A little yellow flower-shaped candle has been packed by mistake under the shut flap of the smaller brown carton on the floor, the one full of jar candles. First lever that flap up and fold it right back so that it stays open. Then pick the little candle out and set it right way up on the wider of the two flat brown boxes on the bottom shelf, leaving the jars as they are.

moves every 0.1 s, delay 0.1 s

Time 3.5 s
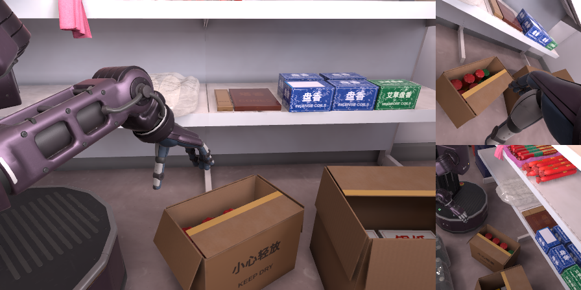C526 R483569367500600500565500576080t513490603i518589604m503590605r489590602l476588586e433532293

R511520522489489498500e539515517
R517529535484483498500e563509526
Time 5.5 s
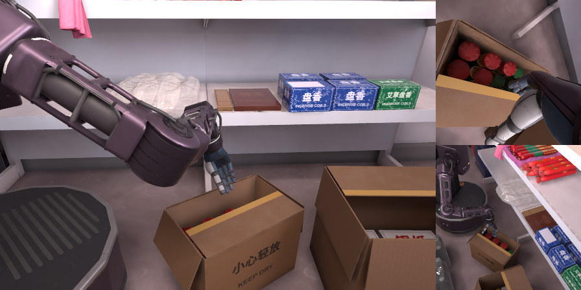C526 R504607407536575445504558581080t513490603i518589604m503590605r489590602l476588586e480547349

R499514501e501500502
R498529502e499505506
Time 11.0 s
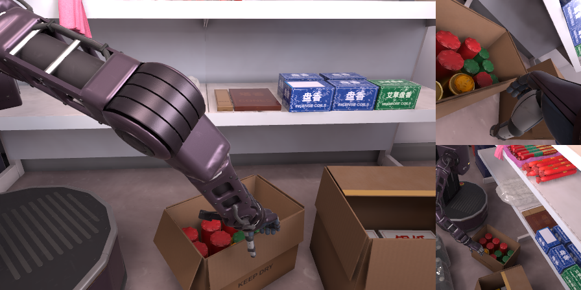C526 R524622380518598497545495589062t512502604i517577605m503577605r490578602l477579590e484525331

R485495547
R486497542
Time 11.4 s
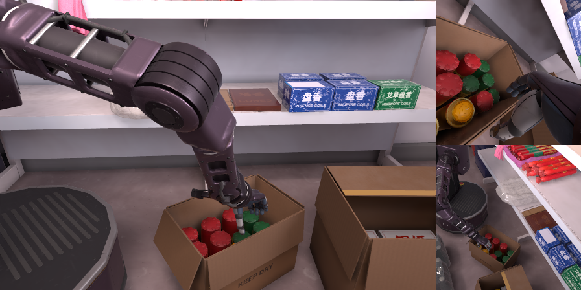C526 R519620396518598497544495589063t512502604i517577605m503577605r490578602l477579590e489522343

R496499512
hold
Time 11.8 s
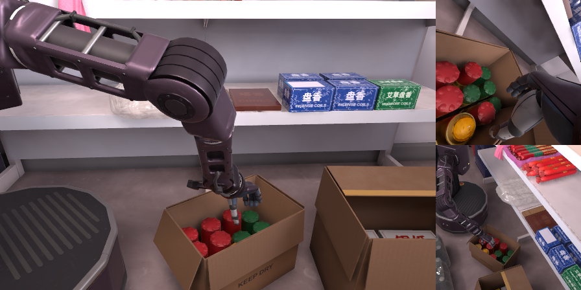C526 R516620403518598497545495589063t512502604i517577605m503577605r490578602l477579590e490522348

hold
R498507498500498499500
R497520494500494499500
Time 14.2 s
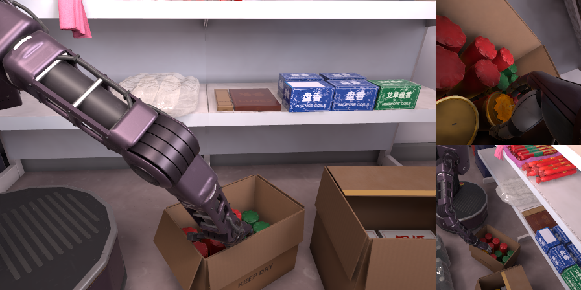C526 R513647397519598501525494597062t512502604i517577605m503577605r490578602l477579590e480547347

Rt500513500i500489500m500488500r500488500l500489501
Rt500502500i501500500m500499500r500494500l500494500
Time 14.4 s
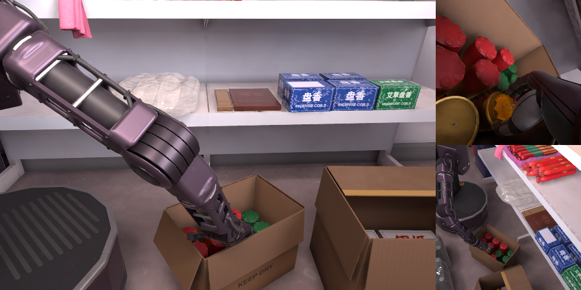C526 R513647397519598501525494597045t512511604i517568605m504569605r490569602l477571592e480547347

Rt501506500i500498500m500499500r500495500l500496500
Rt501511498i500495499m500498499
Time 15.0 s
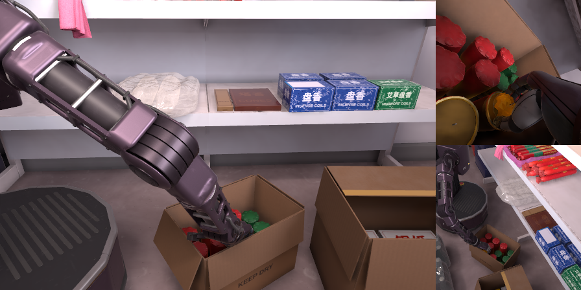C526 R513647397518598501525494597039t513516604i518567605m503567605r490563602l477565592e480548347

R499497500r500498500e495503492
R499489500t501514497e495500484
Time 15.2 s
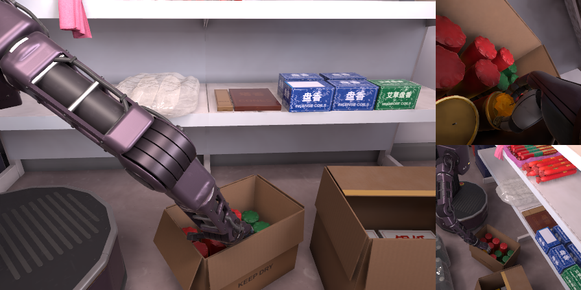C526 R513647397518598501525494597038t512516604i518567605m503567605r490561602l477563592e479548346

R499478500
R499463500500500500500
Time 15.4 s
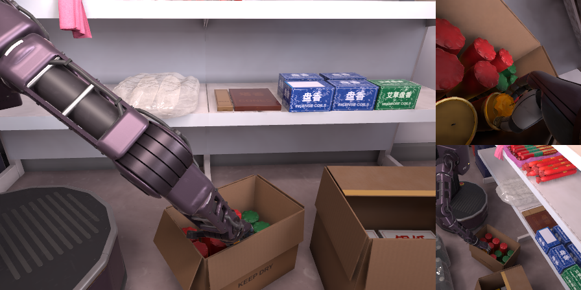C526 R513644396518598501525494597038t512515604i517567605m503567605r490561602l477562592e478549343

R500452502
R503444505
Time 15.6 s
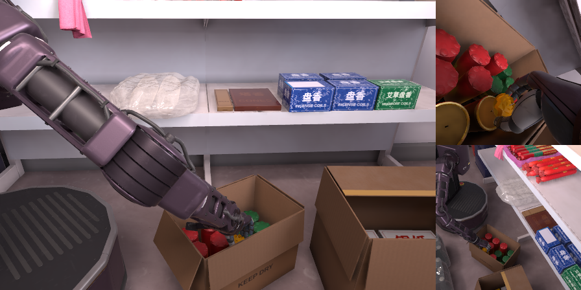C526 R513637396518598500525495597038t512516604i517567605m503567605r490561602l477562592e476547337

R505443512500501500500
R507446520500502500500
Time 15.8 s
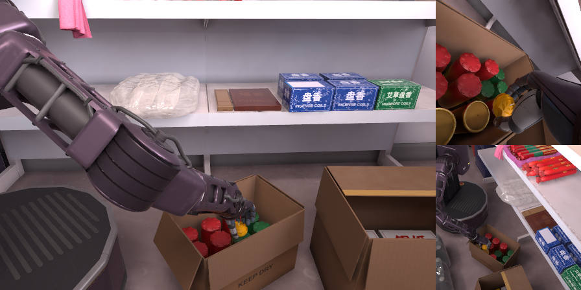C526 R514626397518598500525495597038t512516604i517567605m503567605r490561602l477562592e475544330

R509450528500503500500
R511452533501504500500
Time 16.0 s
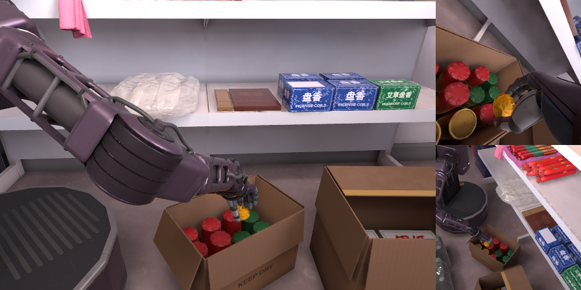C526 R515616402518598500527495596038t512516604i517567605m503567605r490561602l477562592e477540328

R512454535501504500500
R512454536501504500500
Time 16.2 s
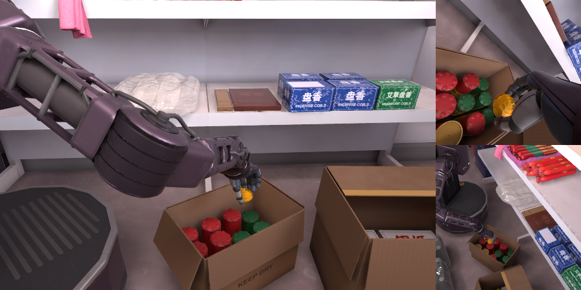C526 R517607408518598500529495595038t512516604i517567605m503567605r490561602l477562592e478538329

R512455536500504500500
R512455535500504500500
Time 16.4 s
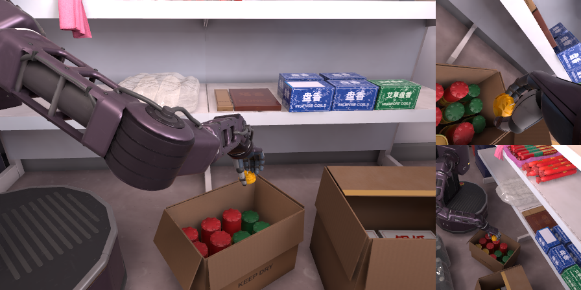C526 R519598415518598500532495595038t512516604i517567605m503567605r490561602l477562592e480538333

R513455535500503499500
R513454535500503499500
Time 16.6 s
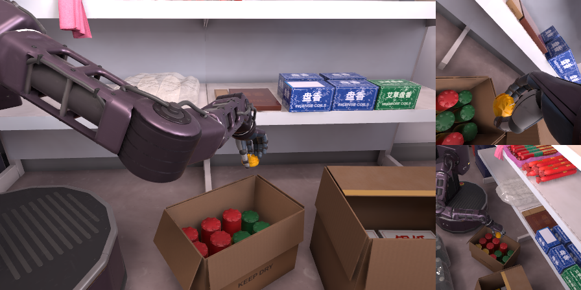C526 R522589422518598499534495594038t512516604i517567605m503567605r490561602l477562592e482538338

R512455536500504500500
R511457538500504500500
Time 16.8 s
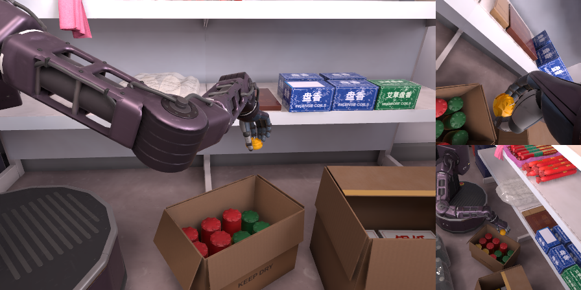C526 R524580429519598498536495593038t512516604i517567605m503567605r490561602l477562592e484538344

R510461541500504500500
R507467546500504499500
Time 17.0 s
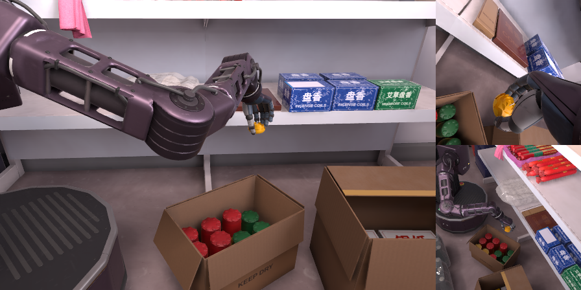C526 R526572437518598498539495592038t512516604i517567605m503567605r490561602l477562592e486538351

R504476550500503499500
R501486552501503499500
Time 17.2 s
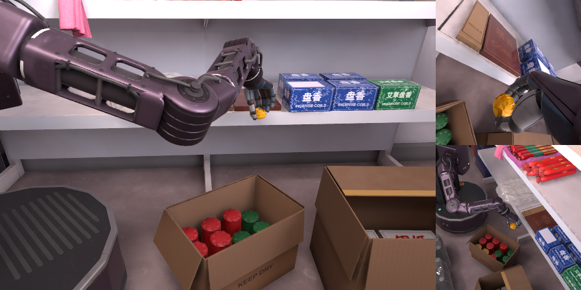C526 R527566446518598497541495591038t512516604i517567605m503567605r490561602l477562592e488537361

R499493549
R498498538500502500500
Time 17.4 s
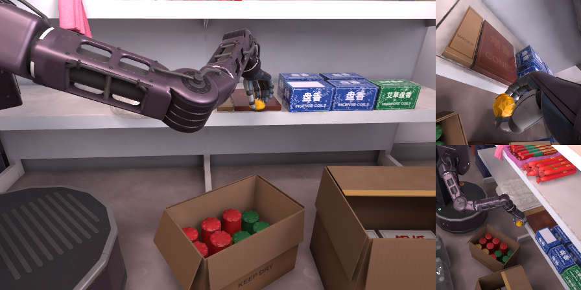C526 R527564456518598497543495590038t512516604i517567605m503567605r490561602l477562592e488536372

R498498527
R499499513500501499500
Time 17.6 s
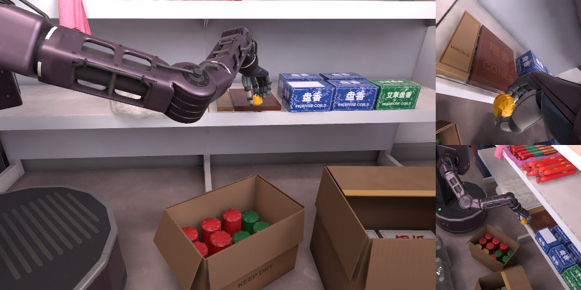C526 R527564463518598497544495590038t512516604i517567605m503567605r490561602l477562592e486535381

hold
R499500500
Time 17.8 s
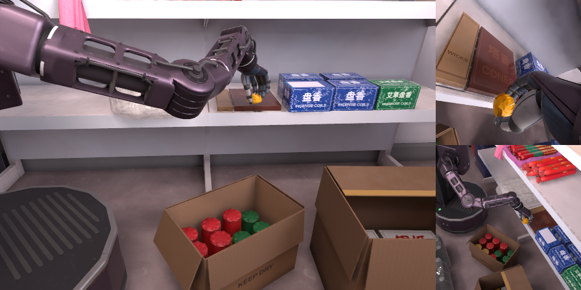C526 R527563465518598497544495590038t512516604i517567605m503567605r490561602l477562592e486535384

hold
hold
R499500507
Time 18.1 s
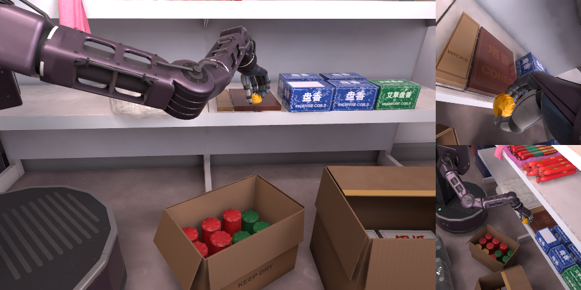C526 R527564465519598497544495590038t513516604i517567605m503567605r490561602l477562592e486535384

R498501519
R497503533
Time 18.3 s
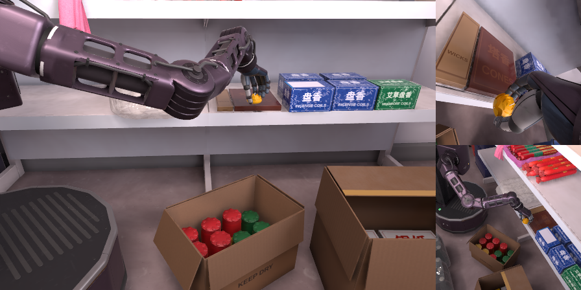C526 R527564466519598497544495590038t512516604i517567605m503567605r490561602l477562592e485535385

R497503540500501500500
R497504539
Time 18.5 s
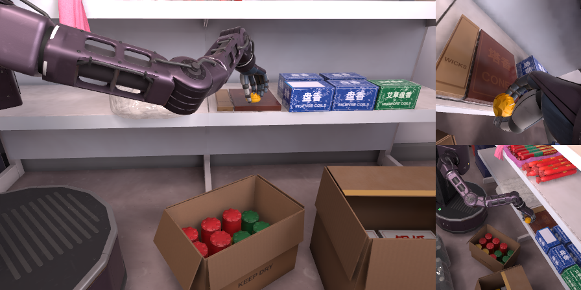C526 R526564472518598497544495590038t512516604i517567605m503567605r490561602l477562592e484534391

R498505532
R498507520
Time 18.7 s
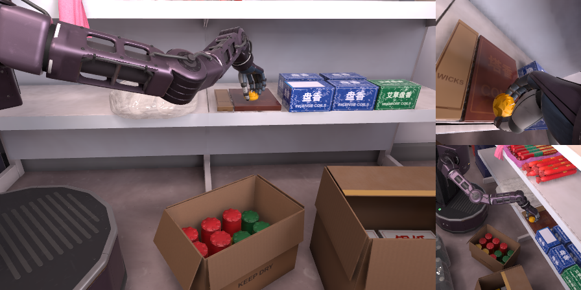C526 R525565480518598496545495589038t512516604i517567605m503567605r490561602l477562592e480532400

R499508510
R499507503
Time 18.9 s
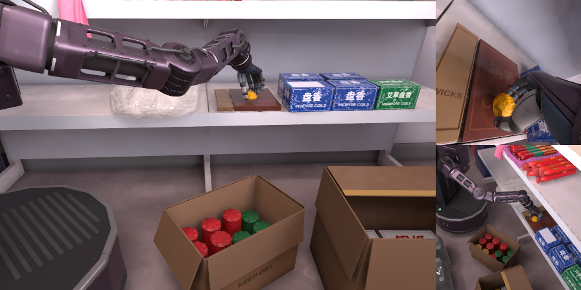C526 R525567484518598496545495589038t513516604i517567605m503567605r490561602l477562592e478530405

hold
hold
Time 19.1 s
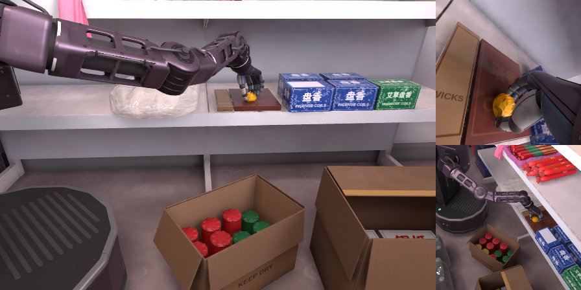C526 R525569485518598497545495589038t513516604i517567605m503567605r490561602l477562592e477530406

R500499500501500500500
hold
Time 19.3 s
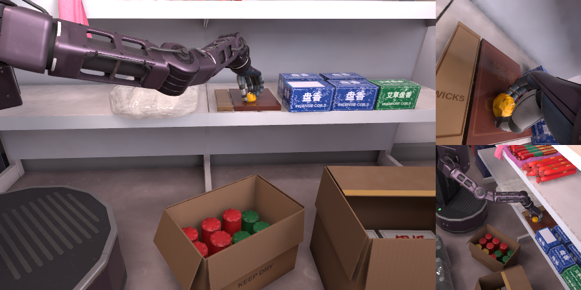C526 R525569485518598497545495589038t512516604i517567605m503567605r490561602l477562592e477530406

hold
Rt500510498i500493499m500496499
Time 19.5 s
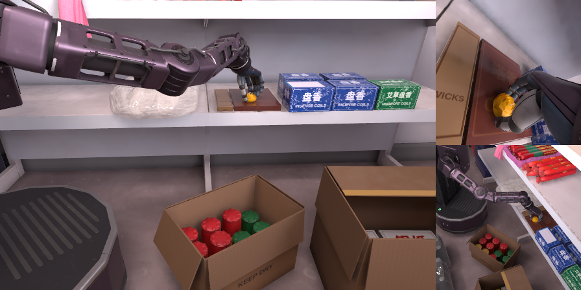C526 R525569485518598497545494589038t513516604i517567605m503567605r490561602l477562592e477530406

R499499500501500499500t500503500i500498500m500499500
Rt500499500i500501500m500501500r500501500l500501500
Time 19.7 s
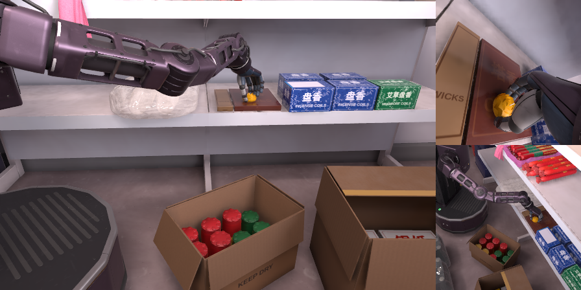C526 R525569485518598497545494589039t512515604i518567605m503567605r490561602l477562592e477530406

Rt500497500i500504500m500504500r500504500l500504500
R499499500501500499500t500494500i500506500m500506500r500507500l500507500
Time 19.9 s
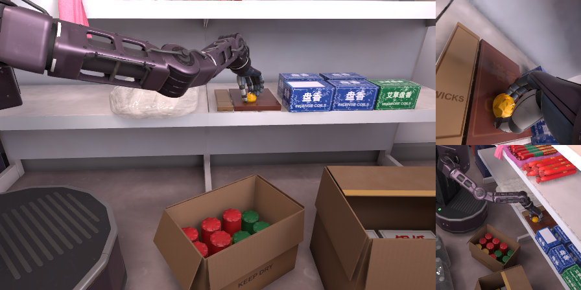C526 R525569485519598498545493589041t512514605i518568605m503567605r490561602l477562592e477531405

R499497499502500499500t500480500i500517500m500518500r500520500l500517498
R499490498506500497500t500476498i500517499m500520500r500525501l500520495
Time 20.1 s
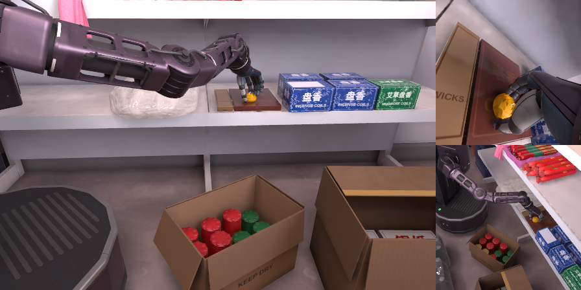C526 R525569485519598499545492589048t512511605i518572605m503571605r490566602l477567592e477531405

R498482494511500494500t501482498r500521500l500516495e511511472
R498479483514500492500i500507498l500509495e515515457
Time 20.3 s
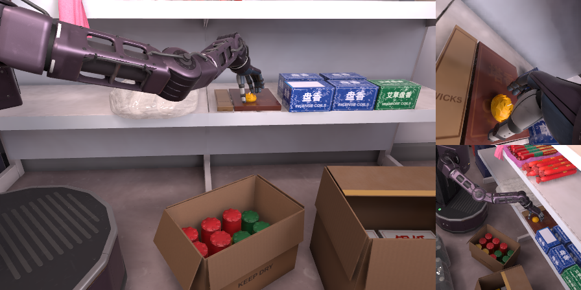C526 R525567485521598504545487588078t512494604i518585605m503586606r490583603l476582589e478532403

R499481470514500493500r500504499
R501486458510500495500t500499500i500502500
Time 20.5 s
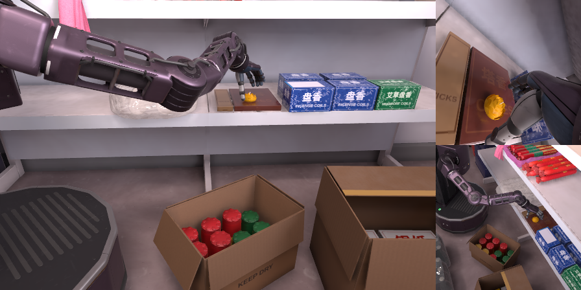C526 R525562482527595513544476587080t513490603i518588604m503590605r490589603l477585587e481535395

R502490450507500497500
R502493448
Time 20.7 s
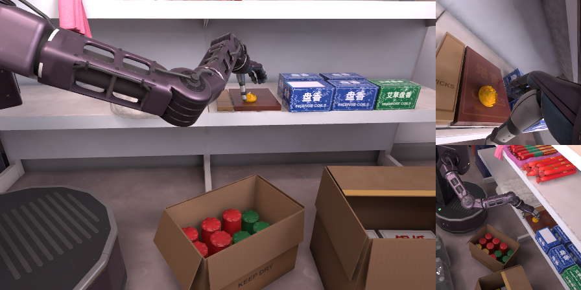C526 R526560473530594519543469585080t513489603i518590604m503590605r490590602l477585587e484538384

R501496449
R501498459
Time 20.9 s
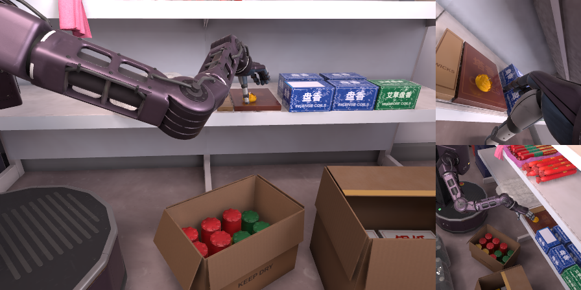C526 R526559463530593522543467584080t513489603i518589604m503590605r490590602l477585587e486540373

R501499471
R500499485
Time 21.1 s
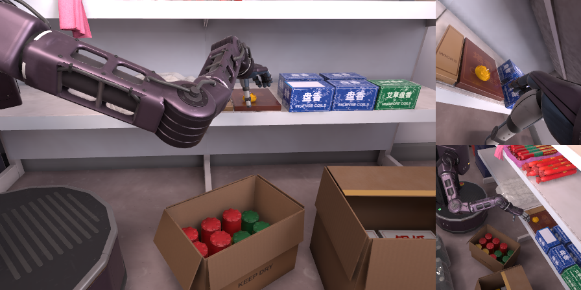C526 R527558455530593521543467584080t513489603i518589604m503590605r490590602l477585587e487539364

hold
hold
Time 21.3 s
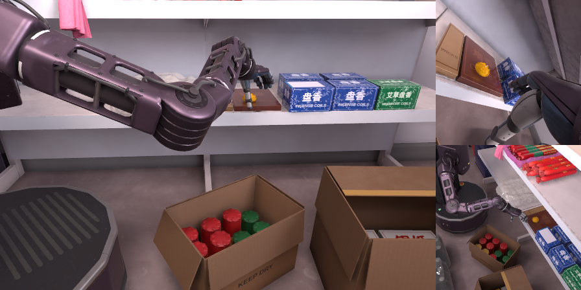C526 R527558453530593521543467584080t513489603i518589604m503590605r490590602l477585587e487539360

R500499500500500499500
hold
hold
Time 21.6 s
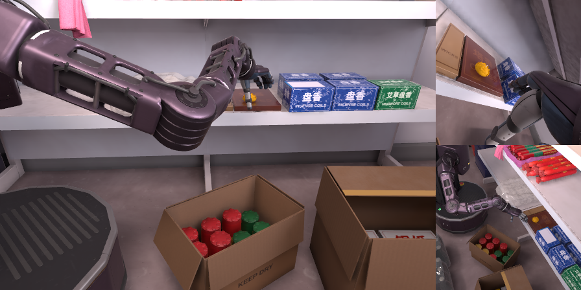C526 R527558453530593521543467584080t513489603i518589604m503590605r490590602l477585587e487539360

hold
hold
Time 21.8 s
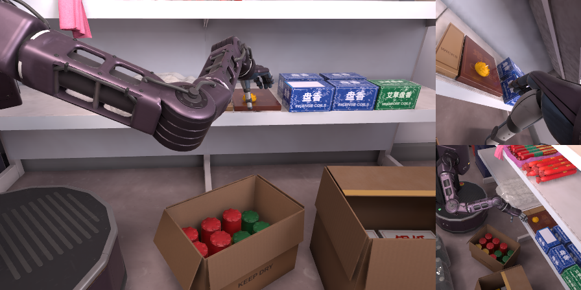C526 R527558453531593521542467584080t513489603i518589604m503590605r490590602l477585587e487539360

hold
hold
